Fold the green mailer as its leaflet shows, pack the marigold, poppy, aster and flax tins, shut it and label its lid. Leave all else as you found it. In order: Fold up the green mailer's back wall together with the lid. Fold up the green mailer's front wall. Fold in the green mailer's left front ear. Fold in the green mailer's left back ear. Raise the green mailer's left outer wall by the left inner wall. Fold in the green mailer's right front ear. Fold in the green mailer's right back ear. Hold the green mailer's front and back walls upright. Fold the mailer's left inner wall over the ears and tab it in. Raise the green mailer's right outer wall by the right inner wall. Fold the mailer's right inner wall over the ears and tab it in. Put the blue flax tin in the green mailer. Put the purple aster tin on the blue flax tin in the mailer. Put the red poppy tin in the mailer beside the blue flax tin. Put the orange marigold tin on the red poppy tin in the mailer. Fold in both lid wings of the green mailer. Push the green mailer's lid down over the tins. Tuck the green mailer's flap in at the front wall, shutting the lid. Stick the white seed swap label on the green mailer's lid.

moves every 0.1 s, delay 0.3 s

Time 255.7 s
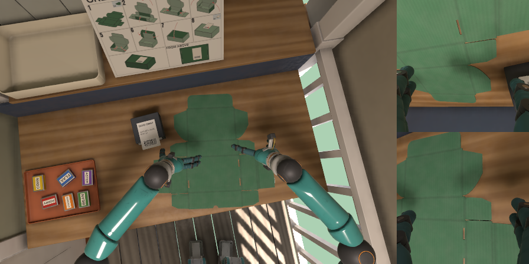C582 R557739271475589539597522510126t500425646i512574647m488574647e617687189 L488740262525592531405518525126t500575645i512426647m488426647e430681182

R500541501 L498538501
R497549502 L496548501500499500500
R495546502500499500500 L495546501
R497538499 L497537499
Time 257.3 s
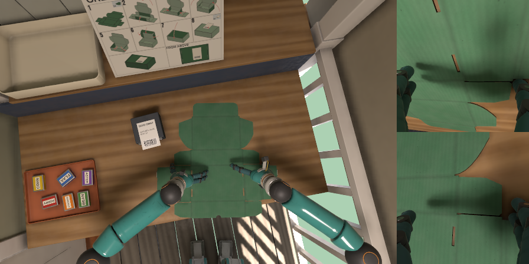C582 R560764251476588540597521512126t500425646i512574647m488572648e631697182 L497766245524592532404517524126t500577645i512426647m488426647e428690181

Lt500493502
Rm500504498
Rm500505498
R503502500t500504500i500496500m500500498 L500499501t500492501i500504500m500504500
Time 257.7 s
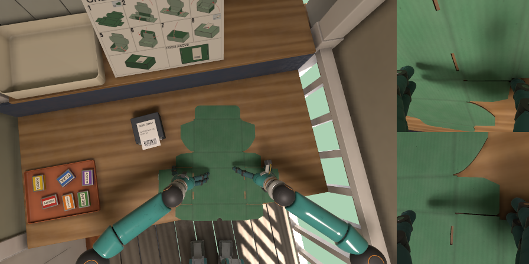C582 R561764251476589540597521512126t500425646i512574647m488570648e632697181 L496766245524592532404517524126t500576645i512426647m488426647e428690181

R504484500t500505500i500495500m500498499 L499480501t500486501i500512500m500512500
R502464497t500505500m500497499 L497461503500499495500i500512500m500512500
R492462486501500501500t500504500i500496500 L493464513502496485500t500491499i500511499m500511499
R481480471501500500500t500503501i500498501m500498501 L489483523502494474500t500494499i500511499m500511499
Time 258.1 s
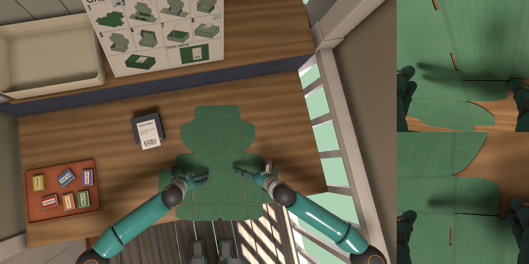C582 R562763250476589538597521511124t500429646i512570647m488569647e633696181 L496763245524592531404517524119t500568646i512432647m488432647e427689180

R473494464501500500500t500510503i500492502m500492502e499494501 L486497529503493469500t500495500i500512500m500512500
R471502462501500499500t500501500i500499500m500498500 L486502532504492468500t500495500i500513500m500513500
R470506460501500499500t500506501i500495501m500494501 L488504531505492468500t500494500i500513496m500513496
R469507458501500499500t500496498i500503499m500504499 L489505531505492468500t500492500i500512491m500512491
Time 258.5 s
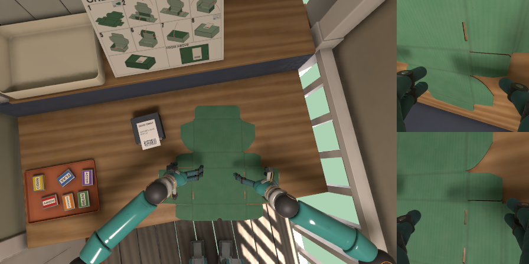C582 R553752238476588541597521511110t500436648i512564648m488563648e635690180 L492753256554575539416552516091t500557646i512449646m488449646e419692174

R470506459501500500500i500502499m500504499 L489505531505492468500t500491500i500513485m500513485
R470506460501500500500 L490505528505493470500t500491497i500509488m500509488
R470507459501500499500 L494504517503495481500t500491493i500504493m500504493
R470507459501500499500e469510513 L498501505t500491490i500502498m500502498
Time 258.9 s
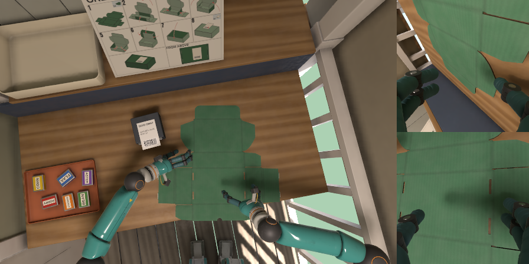C582 R541754220477587543597520512114t500434646i512565647m488565647e629693183 L487754270576540551447584512064t500548646i512467635m488467635e421714170

R470506459501501499500 Lt500489487
R471508461 Lt500490496i500504499m500504499
R481517474501500500500 Lt500502501i500501500m500501500
R492525488 Lt500501498i500499500m500499500
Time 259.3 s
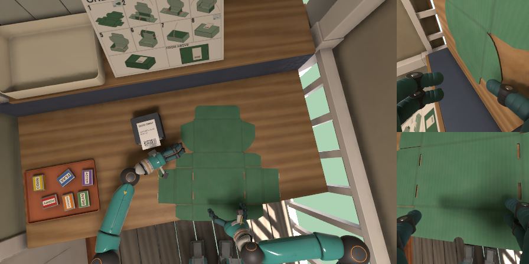C582 R529756204478587545598519512116t500433646i512566647m488566647e616698189 L486754273578530554457589513050t500536635i512469631m488469631e425723169

R498523496 Lt500499496i500499500m500499500
R500517499 L501502501500500499500t500494498i500504499m500504499
R500510500 L505509503501500498500t500500499i500499500m500499500
R500506500499500500500 L511517506502500496500t500500498
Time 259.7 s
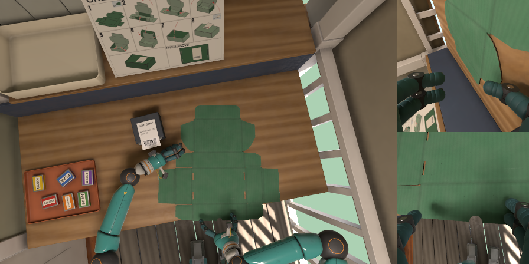C582 R524765197478586546598518512116t500433646i512566647m488566647e609706189 L486754273578530554457589513045t500533631i512470630m488470630e425723169

L522512510504500494500
L532504512506499492500
L535499511507499491500
R501500501m500499500 L530500509506499491500
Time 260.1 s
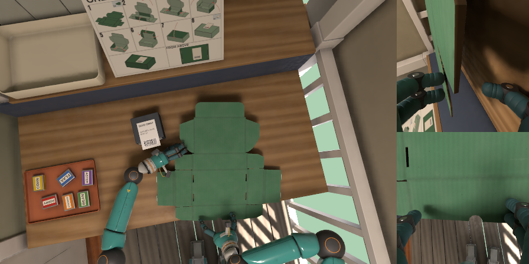C582 R524767196479586546598518512116t500433646i512566647m488567646e608707189 L491759275580524555462591516045t500532630i512470630m488470630e433728171

R501488502 L518501505504499494500
R502477506502499500500 L507503502
R507485522512498495500e500484504
R514502539521498490500e497491503
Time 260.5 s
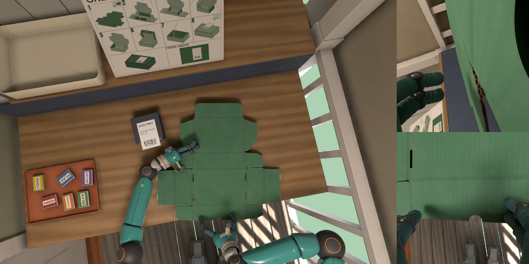C582 R524763197479586546598518512116t500433646i512566647m488566646e608706189 L503757280581510558472593524045t500531629i512469630m488469630e445733174

R517512548526497488500
R516515545525497488500
R510520527515498493500
R503524509505499498500
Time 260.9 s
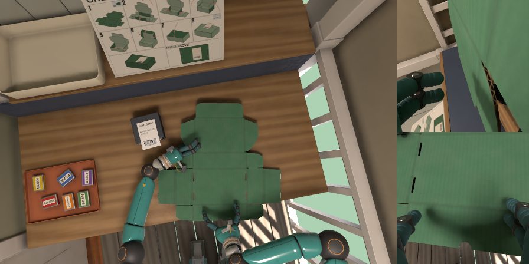C582 R529763211487573567598502518116t500433646i512566647m488566646e608702190 L503757280581510558471593523045t500531629i512469630m488469630e445733174

R501517501 Lt500501500
Rm500499501
R502511500
R502511500498500500500m500498501 Lt500499500
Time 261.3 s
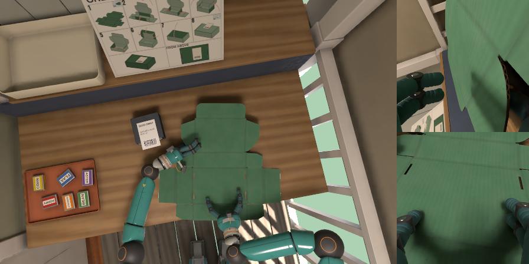C582 R531768219489563577598493519117t500433645i512566647m488567646e606706190 L503757280581510558471593524046t500532630i512469630m488469630e445733174

hold
Rm500497502
L502503501t500499499
L504501500501500499500
Rm500496501 L504492491506507499500
Rm500496501 L502483481512515499500
